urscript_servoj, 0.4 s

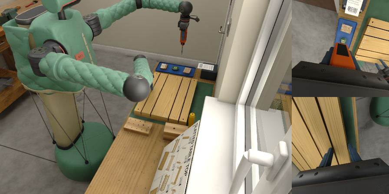R joints 93 12 -109 123 -112 79 25, 521 140 49, 25 0 -97, -97 -1 -25, 48. L joints 100 78 -91 111 94 -97 33, 664 529 269, 2 0 -100, 0 -100 0, 42. Torso joints 601. Base. Camera 904 -1048 1009, -24 73 -64, 95 32 0
servoj([1.6219, 0.2093, -1.9022, 2.1536, -1.9561, 1.3737, 0.4412]) # right
rq_move(145) # right
servoj([1.7458, 1.3614, -1.5841, 1.9384, 1.6432, -1.6844, 0.5778]) # left
rq_move(158) # left
set_torso([0.601])
set_base([0.000, 0.000, 0.0000])

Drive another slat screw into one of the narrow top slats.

servoj([1.6767, 0.2276, -1.8554, 2.1842, -1.8837, 1.3945, 0.4303]) # right
servoj([1.7359, 1.2792, -1.5823, 2.0397, 1.6575, -1.6638, 0.7602]) # left
rq_move(181) # left
set_torso([0.602])
